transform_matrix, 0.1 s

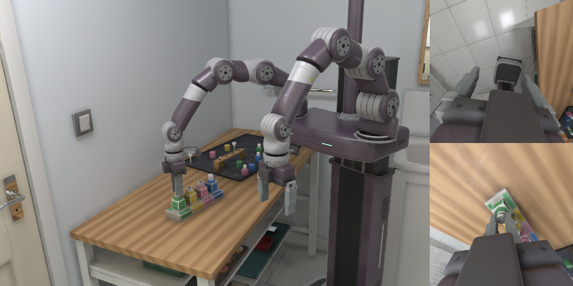R 548 -281 110, 0 1 -100, -18 -98 -1, 19. L 483 172 212, 0 0 -100, 0 -100 0, 94. Base. Camera 1182 909 742, -53 -78 -32, -82 58 -5
right matrix: 0.983 -0.182 0.004 0.548 -0.182 -0.983 0.011 -0.281 0.002 -0.011 -1.000 0.110; gripper: 0.019
left matrix: 1.000 0.000 -0.002 0.483 0.000 -1.000 0.001 0.172 -0.002 -0.001 -1.000 0.212; gripper: 0.094
base: 0.000 0.000 0.000

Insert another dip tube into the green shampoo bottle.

right matrix: 0.983 -0.181 0.005 0.548 -0.182 -0.983 0.010 -0.281 0.003 -0.011 -1.000 0.108; gripper: 0.015
left matrix: 1.000 0.000 -0.002 0.483 0.000 -1.000 0.002 0.173 -0.002 -0.002 -1.000 0.212
